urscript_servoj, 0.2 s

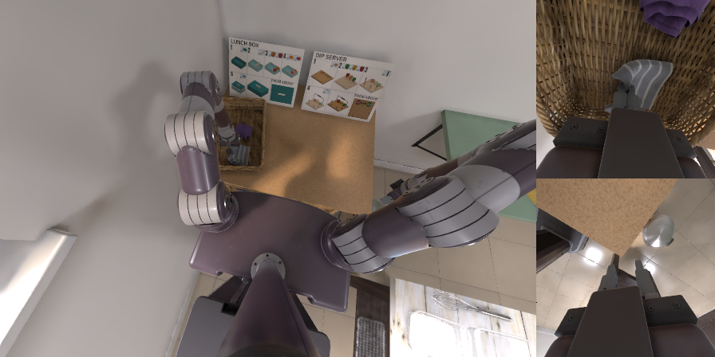R joints 44 31 32 102 0 13 -89, 309 -426 964, 1 -1 -100, 71 -71 1, 34. L joints 19 53 34 78 1 15 -9, 425 315 856, -1 -1 -100, 20 -98 1, 5. Torso joints 844. Base. Camera -3 14 1693, 35 9 -93, 25 -97 0
servoj([0.7645, 0.5471, 0.5633, 1.7852, 0.0062, 0.2316, -1.5576]) # right
rq_move(162) # right
servoj([0.3367, 0.9283, 0.5972, 1.3673, 0.0216, 0.2588, -0.1548]) # left
rq_move(242) # left
set_torso([0.844])
set_base([0.000, 0.000, 0.0000])

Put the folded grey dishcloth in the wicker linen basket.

servoj([0.7646, 0.5478, 0.5633, 1.7846, 0.0039, 0.2314, -1.5556]) # right
servoj([0.4123, 0.9951, 0.5879, 1.3120, -0.0084, 0.2512, -0.2056]) # left
rq_move(243) # left
set_base([0.000, 0.000, -0.0002])
